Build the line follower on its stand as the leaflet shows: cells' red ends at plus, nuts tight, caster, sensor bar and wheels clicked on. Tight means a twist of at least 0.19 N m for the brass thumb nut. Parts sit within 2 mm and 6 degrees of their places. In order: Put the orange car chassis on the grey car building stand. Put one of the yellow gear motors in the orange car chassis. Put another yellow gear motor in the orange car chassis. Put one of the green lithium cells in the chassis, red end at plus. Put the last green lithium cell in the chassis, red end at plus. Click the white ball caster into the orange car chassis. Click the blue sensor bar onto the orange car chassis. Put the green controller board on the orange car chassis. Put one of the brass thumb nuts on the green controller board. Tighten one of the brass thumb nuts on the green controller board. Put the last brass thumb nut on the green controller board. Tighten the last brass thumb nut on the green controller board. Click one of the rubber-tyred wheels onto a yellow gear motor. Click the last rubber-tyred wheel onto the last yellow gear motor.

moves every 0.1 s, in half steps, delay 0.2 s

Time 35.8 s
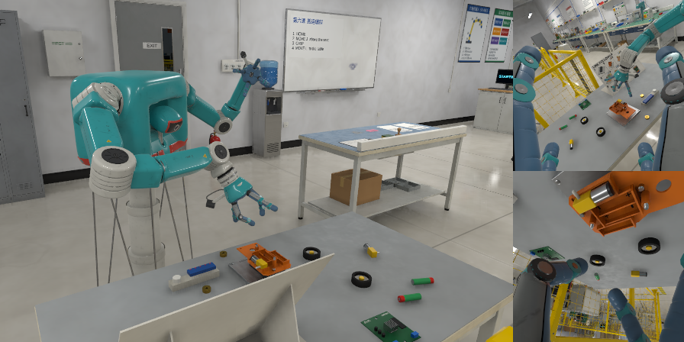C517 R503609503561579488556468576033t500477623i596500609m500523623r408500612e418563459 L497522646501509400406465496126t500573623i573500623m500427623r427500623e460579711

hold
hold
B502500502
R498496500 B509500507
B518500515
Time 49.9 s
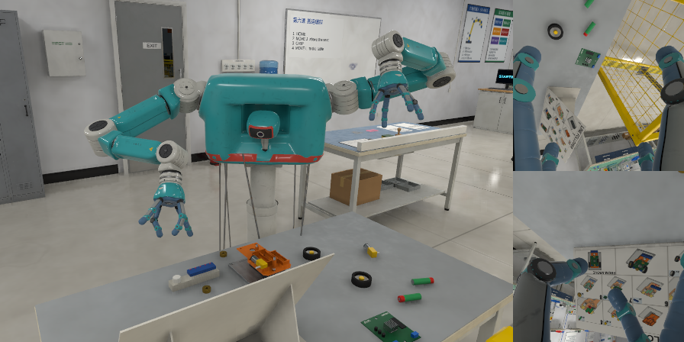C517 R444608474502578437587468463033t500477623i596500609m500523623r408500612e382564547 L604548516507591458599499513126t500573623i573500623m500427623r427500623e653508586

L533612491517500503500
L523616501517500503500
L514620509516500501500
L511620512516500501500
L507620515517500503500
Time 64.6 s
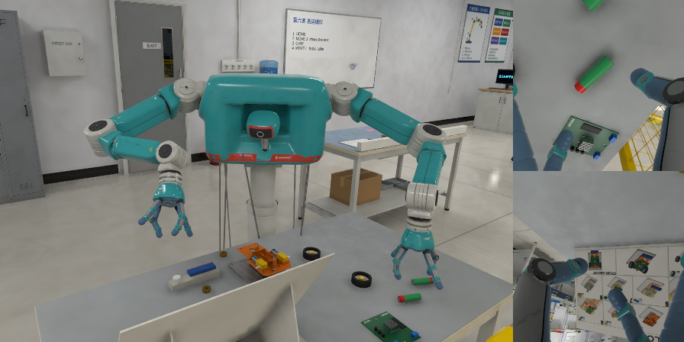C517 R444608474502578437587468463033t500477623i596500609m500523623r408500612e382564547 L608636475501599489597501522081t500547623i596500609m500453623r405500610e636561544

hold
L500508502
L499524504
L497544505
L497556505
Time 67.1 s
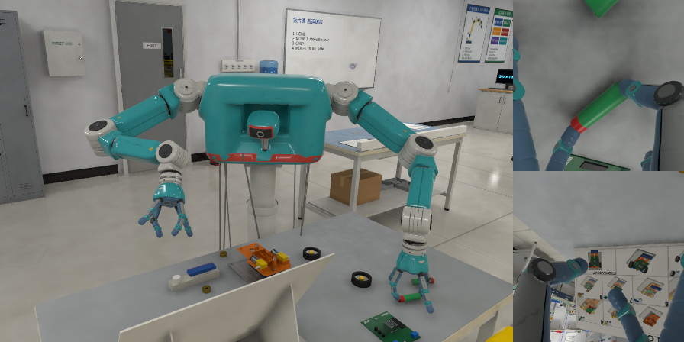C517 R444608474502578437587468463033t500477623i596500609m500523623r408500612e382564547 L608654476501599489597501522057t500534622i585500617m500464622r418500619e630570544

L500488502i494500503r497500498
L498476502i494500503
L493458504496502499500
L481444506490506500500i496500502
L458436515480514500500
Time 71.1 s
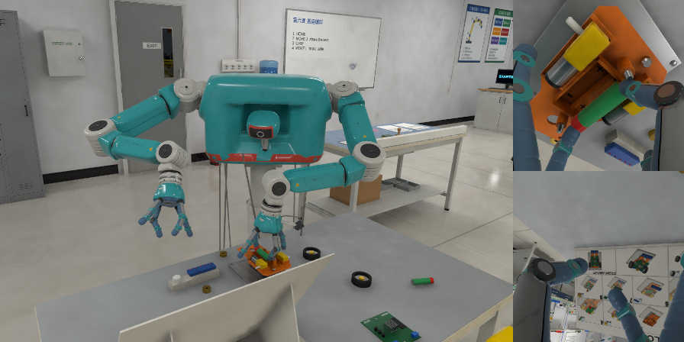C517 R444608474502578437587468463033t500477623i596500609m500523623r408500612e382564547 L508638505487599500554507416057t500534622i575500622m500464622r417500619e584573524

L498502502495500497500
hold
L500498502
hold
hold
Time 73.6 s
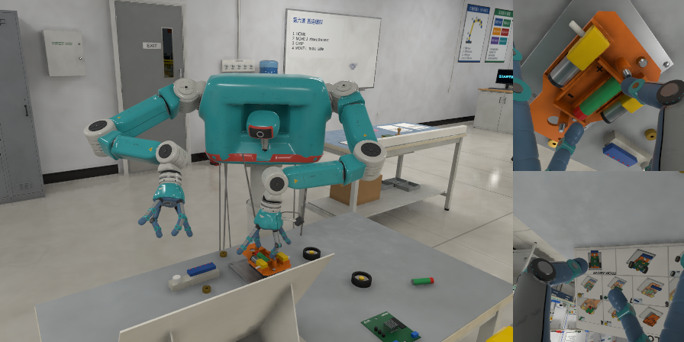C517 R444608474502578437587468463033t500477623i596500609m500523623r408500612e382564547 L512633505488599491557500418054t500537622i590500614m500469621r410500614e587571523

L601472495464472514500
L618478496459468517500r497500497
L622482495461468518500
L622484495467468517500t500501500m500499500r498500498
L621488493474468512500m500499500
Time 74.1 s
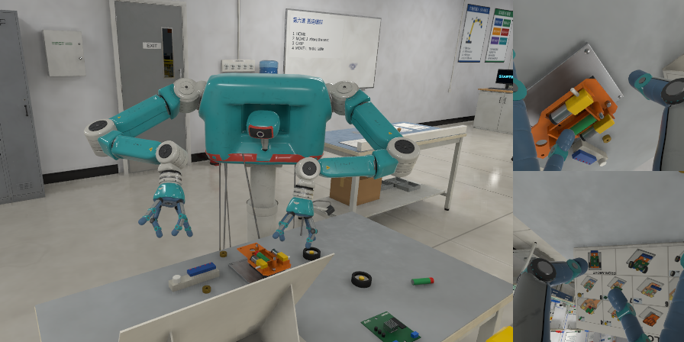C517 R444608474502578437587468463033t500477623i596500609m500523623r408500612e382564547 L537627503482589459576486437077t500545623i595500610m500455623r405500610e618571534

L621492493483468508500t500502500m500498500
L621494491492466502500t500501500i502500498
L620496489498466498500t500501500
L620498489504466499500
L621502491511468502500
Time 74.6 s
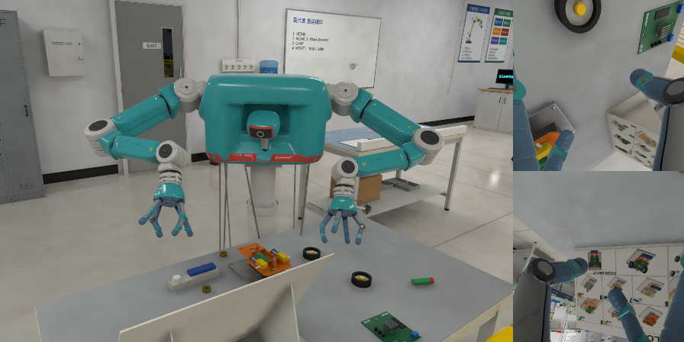C517 R444608474502578437587468463033t500477623i596500609m500523623r408500612e382564547 L570626500493582443592483465080t500547623i595500610m500453623r405500610e641565553

L620510489522468506500
L622516487532470508500
L622520487543470510500
L620522486549470512500
L610524488548470513500
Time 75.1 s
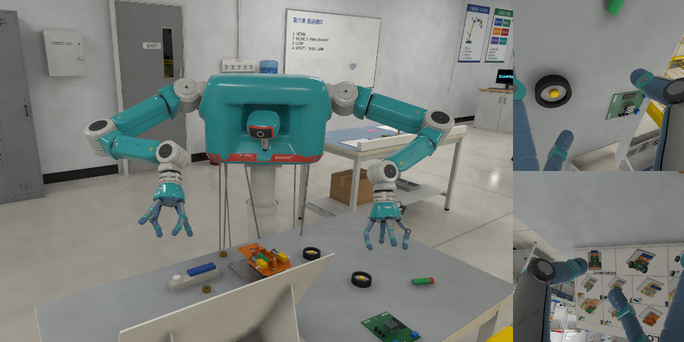C517 R444608474502578437587468463033t500477623i596500609m500523623r408500612e382564547 L604630497503593464599493491081t500547623i595500610m500453623r405500609e650550562

L596520490543472510500
L569514496534480507500
L544508497523488503500
L522504499513494501500
hold
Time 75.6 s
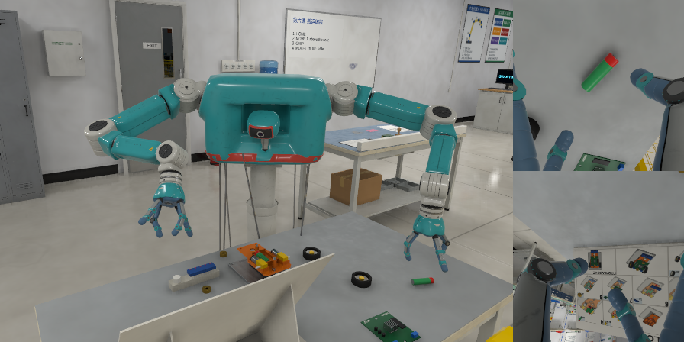C517 R444608474502578437587468463033t500477623i596500609m500523623r408500612e382564547 L626636495499600498599501511081t500547623i595500610m500453623r405500609e648549557

hold
hold
L498508502500498498500
L498524502
L497544505500496500500
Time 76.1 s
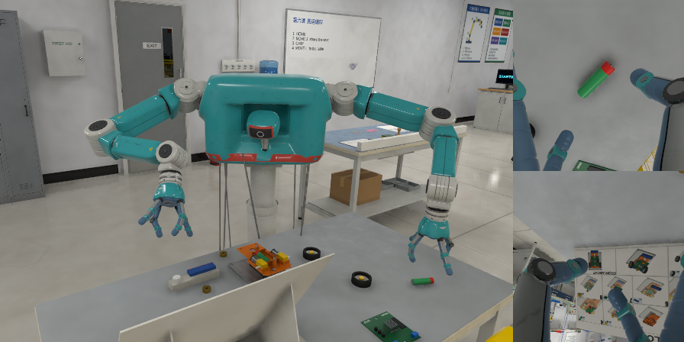C517 R444608474502578437587468463033t500477623i596500609m500523623r408500612e382564547 L627638495500600500599500513081t500547623i595500610m500453623r405500609e648550556

L497556505
L497554505500498500500
L496544503
L498530502
L500516502
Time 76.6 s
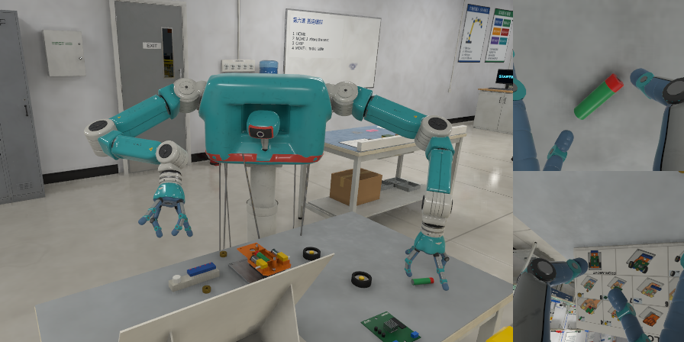C517 R444608474502578437587468463033t500477623i596500609m500523623r408500612e382564547 L626652496500600501599500515081t500547623i595500610m500453623r405500609e644559555

hold
L500498502
Lt500496500i501500499m500504500r499500499
L500498502t500488500m500512500
Lt500488500m500512500
Lt500489500m500512500
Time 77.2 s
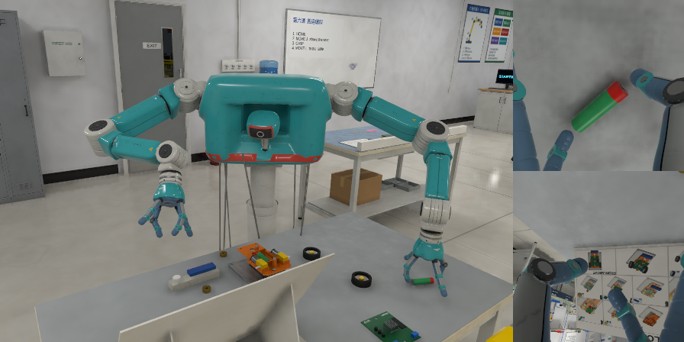C517 R444608474502578437587468463033t500477623i596500609m500523623r408500612e382564547 L626653496500600501599500515077t500545623i595500610m500454623r405500610e643560554

Lt500491498i501500499m500514497r499500499
Lt500478492i499500501m500532488r501500501
Lt500466483i497500503m500546473r504500503
Lt500466482i495500504m500546472r506500505
Lt500466483i494500505m500547472r506500505
Lt500468484i494500504m500546474r505500504
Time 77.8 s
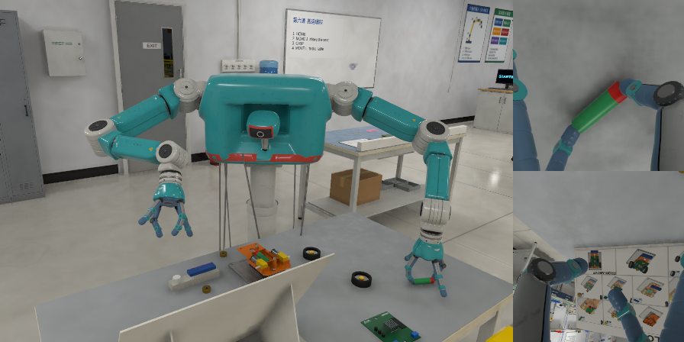C517 R444608474502578437587468463033t500477623i596500609m500523623r408500612e382564547 L626653496500600501599500515057t500534623i592500612m500464623r408500612e643560554

Lt500469485m500545475r504500503
Li497500502r503500502
Lt500469486
L500494500m500544476
L500488500r501500501
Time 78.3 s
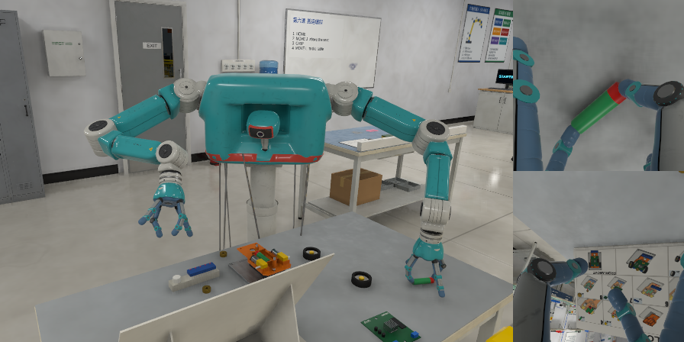C517 R444608474502578437587468463033t500477623i596500609m500523623r408500612e382564547 L626653496500600501599500515057t500534622i582500619m500463623r415500617e643560554

L498476502
L493460504496502499500
L482448504489506498500
L458440507479512498500
L433438510471520496500
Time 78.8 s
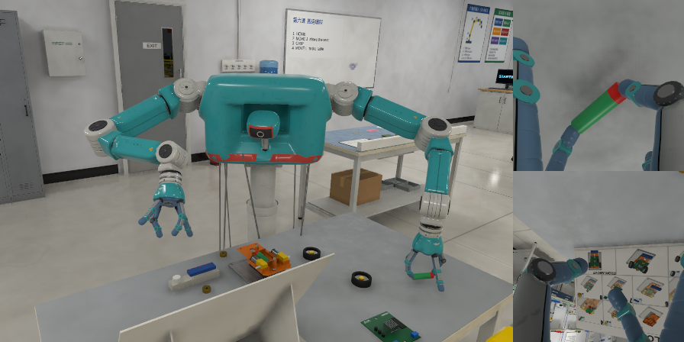C517 R444608474502578437587468463033t500477623i596500609m500523623r408500612e382564547 L624646496501600497599500513057t500534622i583500619m500463623r416500618e646556556

L409440515460526492500
L393444518451530488500
L386448519451532488500
L381452516454532487500
L378462515465532491500
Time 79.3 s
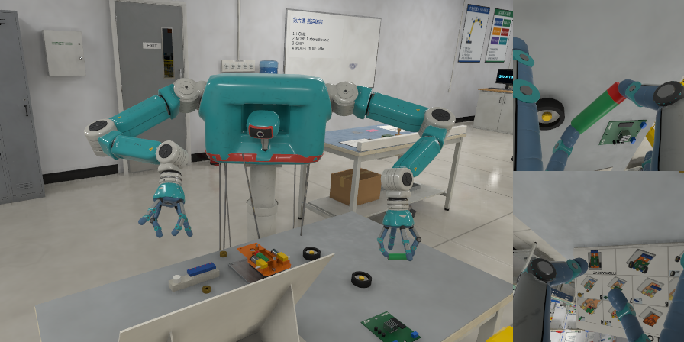C517 R444608474502578437587468463033t500477623i596500609m500523623r408500612e382564547 L600631499503591460599492490057t500534622i583500619m500463623r416500618e650553562

L378474513478534494500
L378486513489536496500e455542450
L376492513496538499500
L376496513502536498500
L378498515509534494500
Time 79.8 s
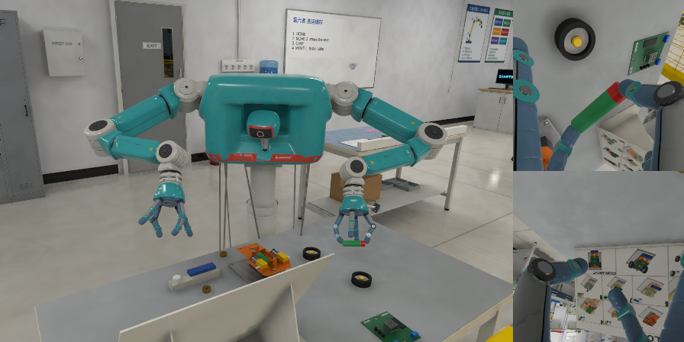C517 R444608474502578437587468463033t500477623i596500609m500523623r408500612e382563547 L567626502491582444591483461057t500534622i583500619m500463623r416500618e639565552

L382502512520534490500
L386504509529532484500
L389504508538530478500t500470486
L392504510542530475500
L396508511542528477500
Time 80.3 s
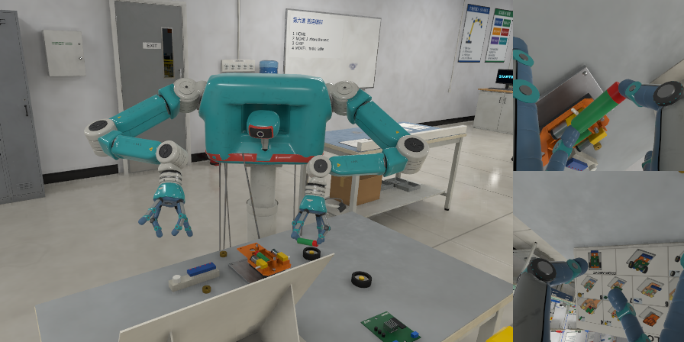C517 R444608474502578437587468463033t500477623i596500609m500523623r408500612e382564547 L535627505488593466572485433057t500534622i583500619m500463623r416500618e613569531

L406512511541526481500
L430516508532520487500
L452518506521514494500
L476518505511508496500
L492512502
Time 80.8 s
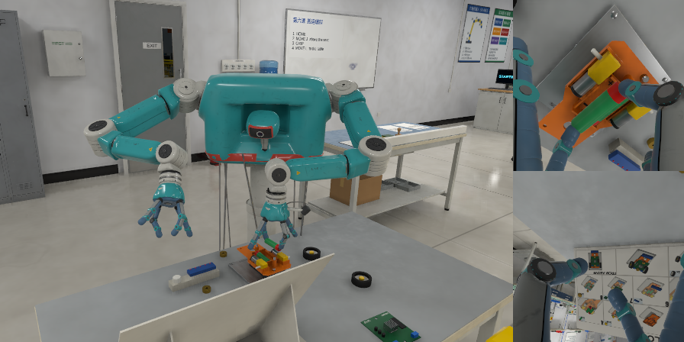C517 R444608474502578437587468463033t500477623i596500609m500523623r408500612e382564547 L514632508499600499554500416057t500534622i583500619m500463623r416500618e585568522

L500506500
hold
hold
hold
L500498502502500502500
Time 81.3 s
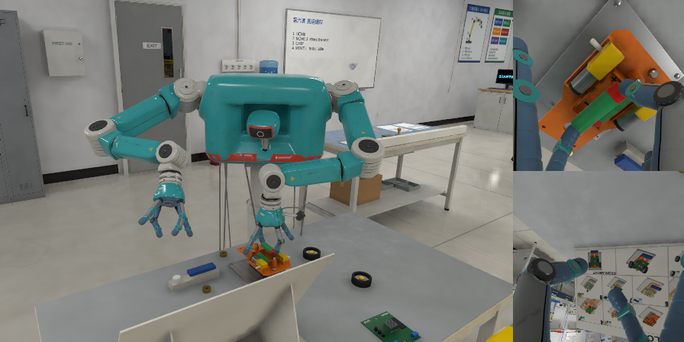C517 R444608474502578437587468463033t500477623i596500609m500523623r408500612e382564547 L513635508500600501553500415057t500534622i583500619m500463623r416500618e583569522

L500502502505498505500
L500506502507498507500
L500508502
L500506502
L500502500
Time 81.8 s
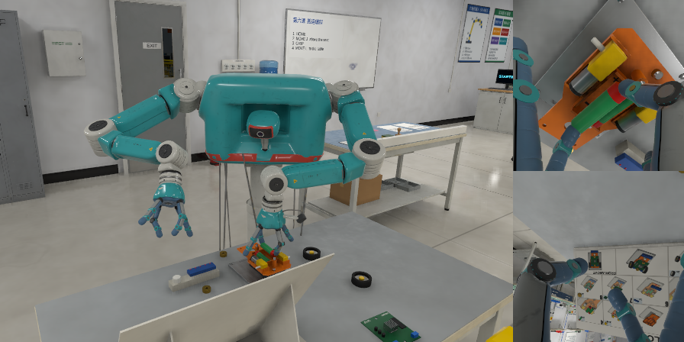C517 R444608474502578437587468463033t500477623i596500609m500523623r408500612e382564547 L513636508497600505554506416057t500534622i583500619m500463623r416500618e584571523

L502500500
L502498500
hold
L498500502495500497500
L498502502493500495500
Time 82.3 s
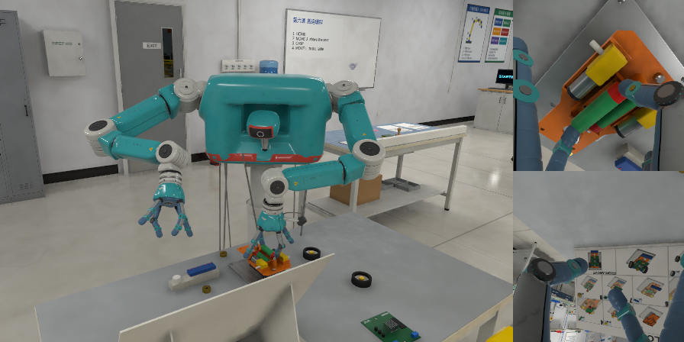C517 R444608474502578437587468463033t500477623i596500609m500523623r408500612e382564547 L513638508497600505554505416057t500534622i583500619m500463623r416500618e584571523

L499504504495500495500
L499504504495500497500
hold
L500500502
L500498502
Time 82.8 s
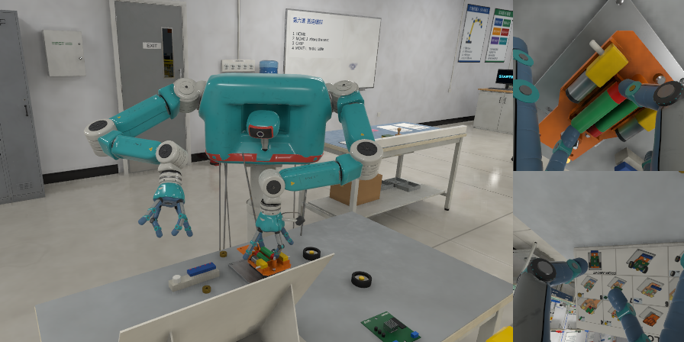C517 R444608474502578437587468463033t500477623i596500609m500523623r408500612e382563547 L513639508500600500554500416057t500534622i583500619m500463623r416500618e582571523

hold
Lm500545475
hold
hold
hold
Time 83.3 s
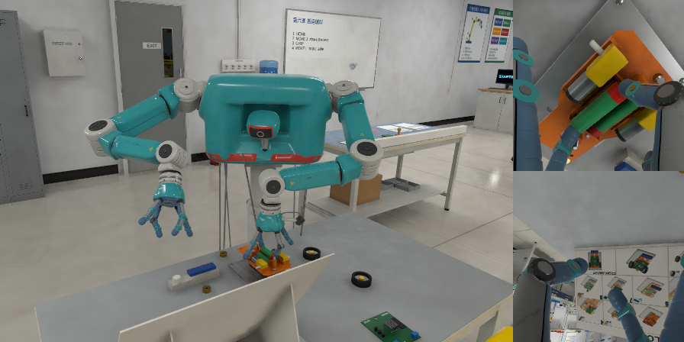C517 R444608474502578437587468463033t500477623i596500609m500523623r408500612e382564547 L513639508500600500554500416057t500534622i583500619m500464623r416500618e582571523

R501506506507498503500 L502498502502500502500t500482494i501500499m500528490
R500516512515494505500 Lt500498500i501500500m500503500
R502530522528486508500 Lt500501500m500499500
R504544530539480512500 L500496500t500503500i501500499m500498500
R505556534548476513500 L500488500t500503500m500498500
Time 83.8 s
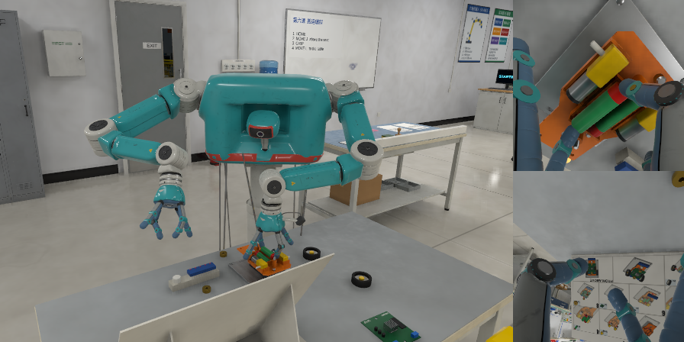C517 R444614478502587450591478466033t500477623i596500609m500523623r408500612e383563545 L513639508500600501554501416061t500536623i583500619m500461623r416500618e583571523

R506562538553472511500 L500478500498500500500t500507500i503500498m500494500r497500498
R505558536553472509500 L508466500493498504500t500508501i508500494m500494500r495500496
R504550532546476507500 L520460500484494510500i510500493
R505536524533482503500 L540468498471490518500i509500493r492500494
R503522516521488502500 L557480498460486525500i507500495r491500493
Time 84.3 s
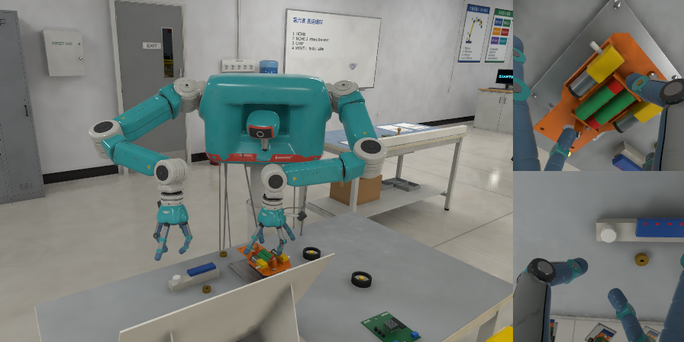C517 R445629487501600490598498481033t500477623i596500609m500523623r408500612e391563538 L515633508496600495556498417075t500544623i589500615m500455623r414500617e588569523

R502508510 L573488497455482528500r493500494
L585492495457480527500i503500497
R498496502500500500500 L601494494465476519500r496500497
L614496491476472513500
L616496486483470508500
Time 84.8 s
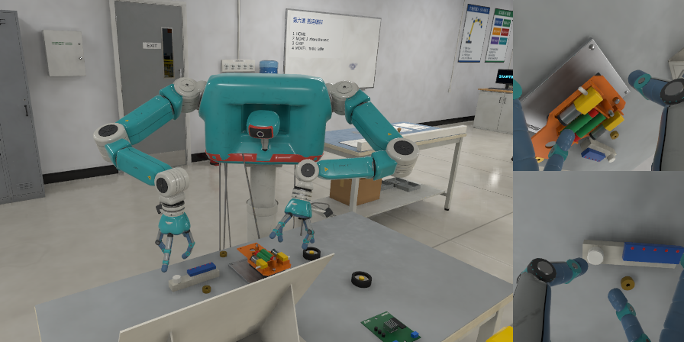C517 R446633489500600500599500487033t500477623i596500609m500523623r408500612e393565536 L535630505480588457571484432077t500545624i595500609m500455623r407500611e617572535

L606496488489472504500
L580496492492480502500
L550496496494488501500
L524496497496494501500
hold
